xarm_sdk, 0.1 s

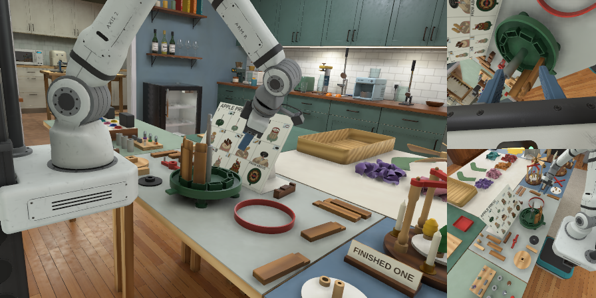R 433 -203 235, 15 61 -78, -70 -50 -52, 52. Base. Camera -151 -797 428, 63 73 -26, 77 -63 7
arm.set_servo_cartesian([433.3, -202.6, 235.2, -146.4, 20.3, -41.6])
arm.set_gripper_position(401)
base.move(0.0, 0.0, 0.0)

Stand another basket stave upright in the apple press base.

arm.set_servo_cartesian([433.3, -202.5, 214.0, -146.4, 20.2, -41.6])
base.move(0.2, 0.0, 0.0)
